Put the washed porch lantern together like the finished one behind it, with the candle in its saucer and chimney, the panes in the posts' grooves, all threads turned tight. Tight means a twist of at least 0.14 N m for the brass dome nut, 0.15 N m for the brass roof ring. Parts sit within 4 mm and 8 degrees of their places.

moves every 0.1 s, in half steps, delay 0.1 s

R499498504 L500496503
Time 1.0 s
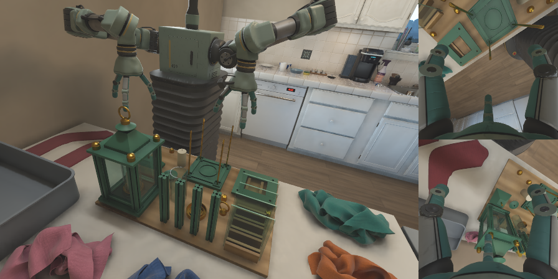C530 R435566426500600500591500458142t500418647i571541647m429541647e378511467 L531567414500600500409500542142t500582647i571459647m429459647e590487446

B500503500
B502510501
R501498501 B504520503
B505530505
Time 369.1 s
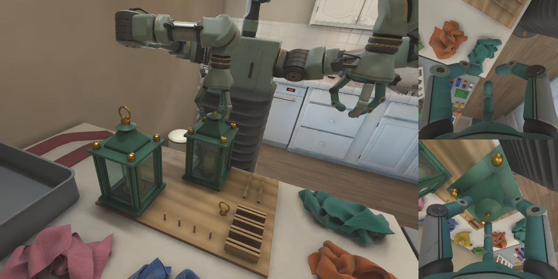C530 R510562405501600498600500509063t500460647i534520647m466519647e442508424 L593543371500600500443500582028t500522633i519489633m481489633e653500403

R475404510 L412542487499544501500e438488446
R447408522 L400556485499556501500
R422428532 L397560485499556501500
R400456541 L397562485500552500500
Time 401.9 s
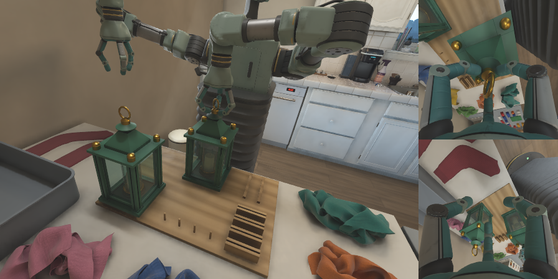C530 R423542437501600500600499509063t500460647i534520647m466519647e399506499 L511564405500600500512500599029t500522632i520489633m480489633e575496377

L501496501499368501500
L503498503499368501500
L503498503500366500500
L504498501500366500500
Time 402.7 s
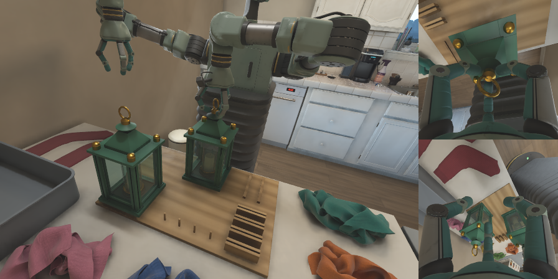C530 R423543437501600500600499509063t500460647i534520647m466519647e399506499 L511564405500600500400500491030t500523633i520489633m480489633e574504375

L503496503499368501500
L503498503499368501500
L503498503500366500500
L501498501500366500500e493536493
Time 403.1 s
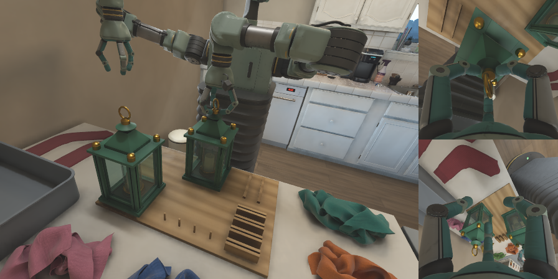C530 R423542437501600500600499509063t500460647i534520647m466519647e399506499 L511564405500600500440500420030t500523633i520489633m480489633e574509374

L501498501500366500500
L501498501500368500500
L503498503500366500500
L504498501500366500500
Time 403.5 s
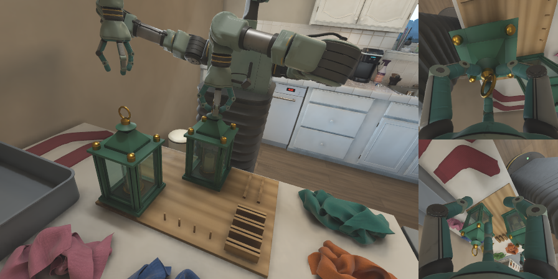C530 R423543437501600500600499509063t500460647i534520647m466519647e399506499 L510564405500600500508500400030t500523633i520489633m480489633e573513373

L504496501500366500500
L503496503500368500500t500495500i496502500m504502500
L503498503500368500500i495503500m505502500
L501498501500374500500t500495500m505502500e487540499
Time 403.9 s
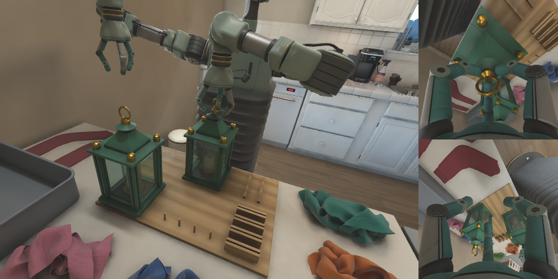C530 R423542437501600500600499509063t500460647i534520647m466519647e399506499 L511563405500600500585500448024t500520633i517490633m483490633e571521373

L503498500500412500500t500496500i495503500m505503500
L503498500500464500500t500500499i498501499m501501499
L504498501500534500500t500498498i495502496m503503497
L503498503500590500500t500496496i491504493m506505494
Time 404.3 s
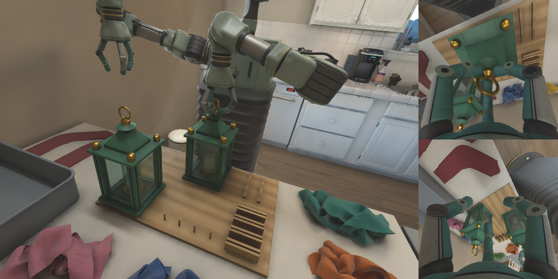C530 R423543437501600500600499509063t500460647i534520647m466519647e399506499 L510563405500600500598500481021t500519633i517491634m485490633e570524373

L504498501500622500500t500495496i490505493m508505494
L503498500500632500500i492505495
L503496500500634500500
L503496500500634500500t500496498m508503496
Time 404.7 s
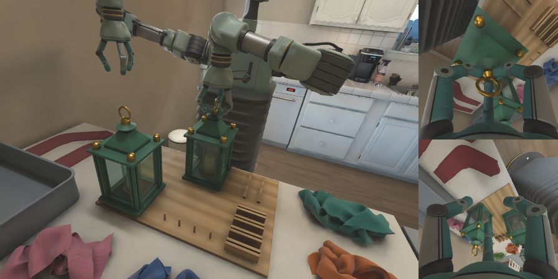C530 R423543437501600500600499509063t500460647i534520647m466519647e399506499 L510564405501600500560500420019t500518631i515491632m484492632e571519373

L504496501501634501500i493506495e507472504
L503496503501632501500
L503496503500634500500
L504496501500634500500
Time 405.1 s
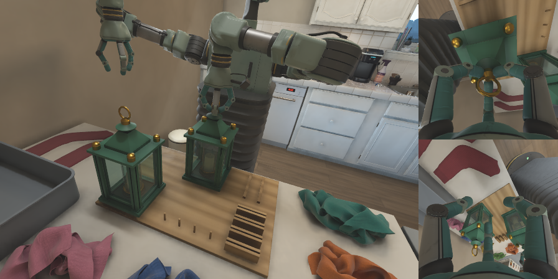C530 R423543437501600500600499509063t500460647i534520647m466519647e399506499 L510564405500600500481500402019t500518632i515491632m485492632e573513373

L504496501500634500500
L503496503501634501500
L501496501500634500500
L503496500500634500500
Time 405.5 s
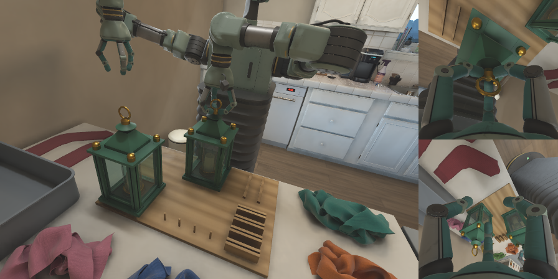C530 R423542437501600500600499509063t500460647i534520647m466519647e399506499 L510564405500600500414500448019t500518632i515491632m485492632e574507374

L503496500500634500500
L504498501501634501500
L503498503501632501500e502486504
L504496501500632500500
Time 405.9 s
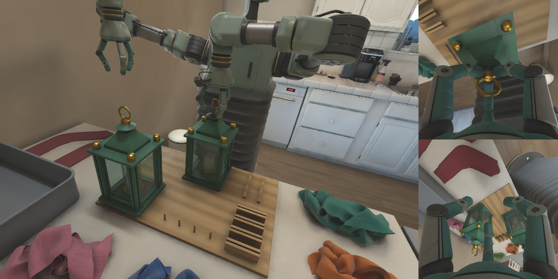C530 R423543437501600500600499509063t500460647i534520647m466519647e399506499 L511564405500600500404500529019t500518632i515491632m485492632e574502376

L503496500500634500500
L503496500500634500500
L503496503500634500500
L503496503500634500500
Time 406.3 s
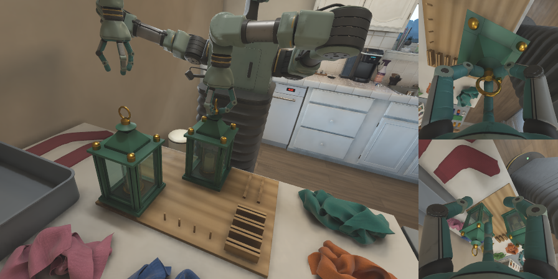C530 R423543437501600500600499509063t500460647i534520647m466519647e399506499 L510564405500600500457500590019t500518632i515492632m485492632e575498377

L503498503500634500500
L503496500500634500500
L504496501500634500500
L504496501500634500500
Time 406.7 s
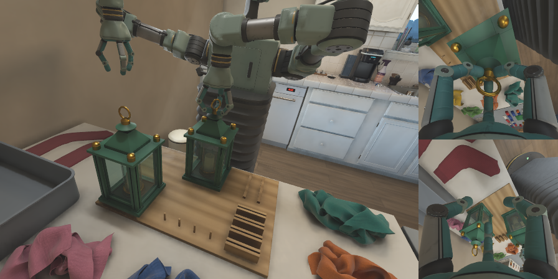C530 R423543437501600500600499509063t500460647i534520647m466519647e399506499 L510564405500600500538500592019t500518632i515492632m485492632e575495378

L503498503500634500500i493506495m508502495
L503498503500626500500
L503498503500588500500
hold
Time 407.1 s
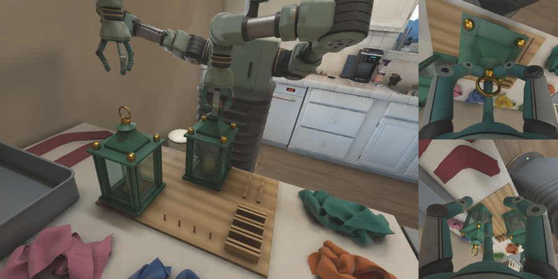C530 R423543437501600500600499509063t500460647i534520647m466519647e399506499 L510564405500600500595500531019t500518632i515492632m485492632e575492379

L504496501500512500500
hold
hold
L503496503500504500500t500496498i495504496m506502497
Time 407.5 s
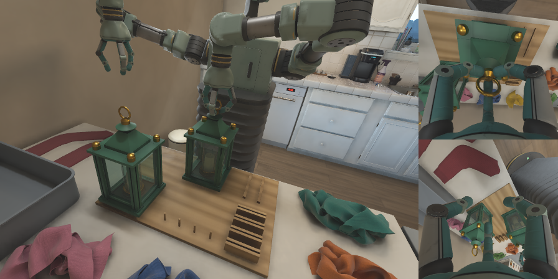C530 R423543437501600500600499509063t500460647i534520647m466519647e399506499 L511564405500600500597500526019t500518632i515492632m485491632e575492379

L503496503500506500500t500499499i498502499m502501499
L503496503500502500500t500501500i501500500m499500500
L504498501500490500500t500502500i501499500m498499500
L504498501500452500500t500503500i502499500m498498500
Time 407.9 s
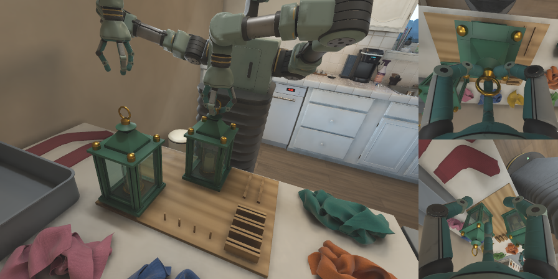C530 R423543437501600500600499509063t500460647i534520647m466519647e399506499 L510564405500600500597500526022t500520632i517491633m484491632e575492379

L504498501499410501500t500504500i502499500m498498500e502518491
L503498500499384501500t500502500
L501498501499374501500
L501498501501372501500i501499500m499500500
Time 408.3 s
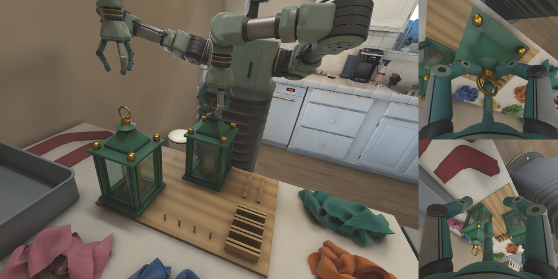C530 R423542437501600500600499509063t500460647i534520647m466519647e399506499 L511564405500600500570500571027t500523632i519490633m482489633e575494378

L503498503501372501500m499500500
L504498501500374500500m499500500
L504498501500374500500t500501500
L503498500499372501500i500499499
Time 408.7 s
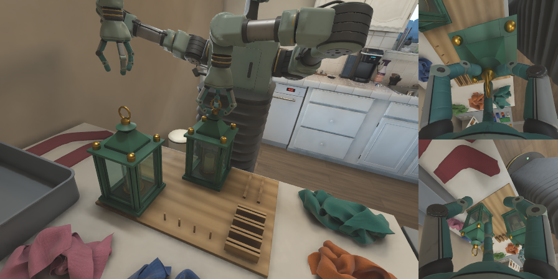C530 R423543437501600500600499509063t500460647i534520647m466519647e399506499 L511564405500600500498500600028t500522632i520489633m481489633e575497377

L503498503499372501500
L503498503500372500500
L503498503500374500500
L503498500500372500500m499499500
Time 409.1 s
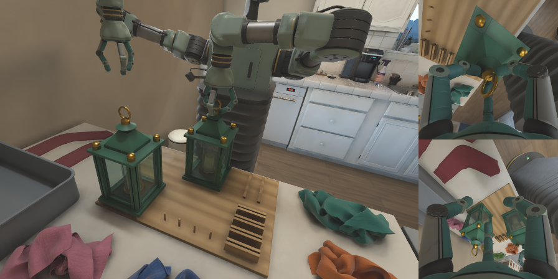C530 R423543437501600500600499509063t500460647i534520647m466519647e399506499 L511564405500600500421500561029t500523632i519489632m481489633e575500376

L504498501500372500500
L504498501500372500500
L503498503499374501500e497530492
L503498503499374501500
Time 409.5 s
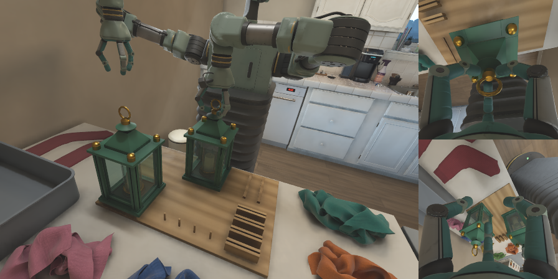C530 R423543437501600500600499509063t500460647i534520647m466519647e399506499 L511564405500600500400500495030t500523632i519489632m480488633e575503375

L503498503500372500500
L504498501500372500500
L503498500500372500500t500496501i497502501m504502500
L501498501500374500500t500495501i496502501m504503500
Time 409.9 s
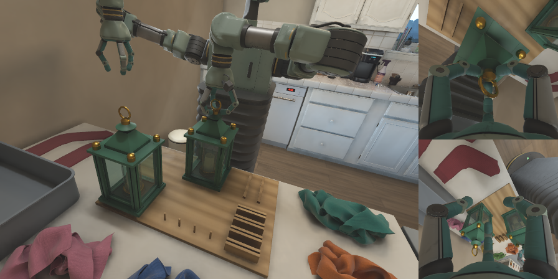C530 R423543437501600500600499509063t500460647i534520647m466519647e399506499 L511564405500600500434500425030t500523632i519489632m480488633e574508374

L501498501500380500500t500495500i496502500m504503500
L503498503500416500500t500496500i495503500m500501500
L504498501500466500500t500496500i495503500
L504498501500530500500t500500499i498501499m502502499
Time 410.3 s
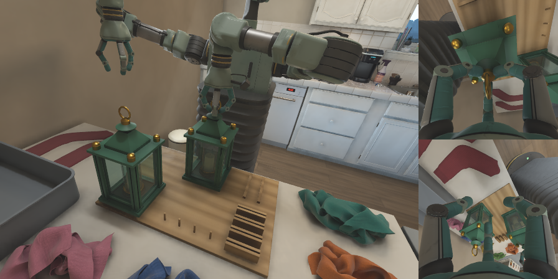C530 R423543437501600500600499509063t500460647i534520647m466519647e399506499 L511564405500600500492500400021t500518633i515491633m483490633e573512373

L503498500500580500500t500499497i496502496m506504496
L501500501500610500500t500498497m508504496
L501498501500618500500t500497498i496503496
L504498501500620500500i495504496m508503496
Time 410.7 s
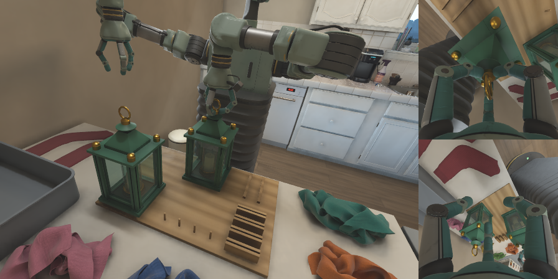C530 R423543437501600500600499509063t500460647i534520647m466519647e399506499 L511564405500600500447500415020t500518632i514491632m484491632e573509374

L504496501500620500500t500496498i494504496e506482503
L504498501500620500500t500495497i493504496m508504495
L503496503501620501500
L503496503501620501500
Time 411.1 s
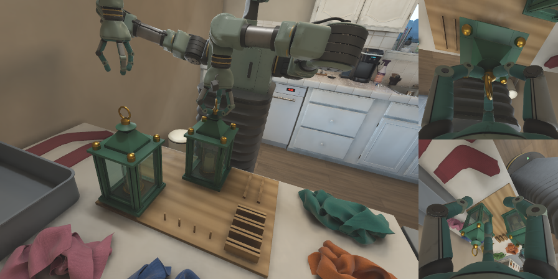C530 R423543437501600500600499509063t500460647i534520647m466519647e399506499 L511564405500600500403500474019t500518632i514492632m484492632e574505375

L504496501500620500500
L504498501500620500500
L503498503500622500500
L503498503501622501500
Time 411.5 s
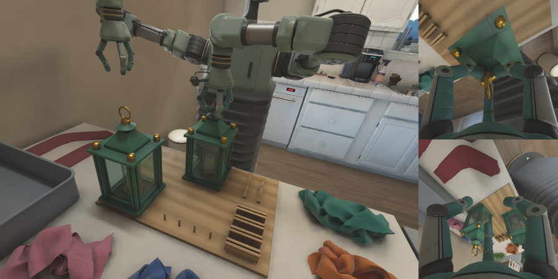C530 R423543437501600500600499509063t500460647i534520647m466519647e399506499 L511564405500600500417500555018t500518632i514492632m484492632e574500376

L504498501500620500500
L504498501500620500500
L504498501500620500500t500496498i495504497m507502496
L504498501500620500500m508502496
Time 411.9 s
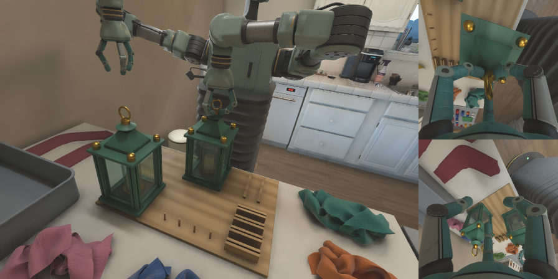C530 R423543437501600500600499509063t500460647i534520647m466519647e399506499 L511565404500600500468500595018t500518632i514492632m484492632e575498377

L504498501500614500500
L504498501500580500500i494504496
Lt500495497
hold
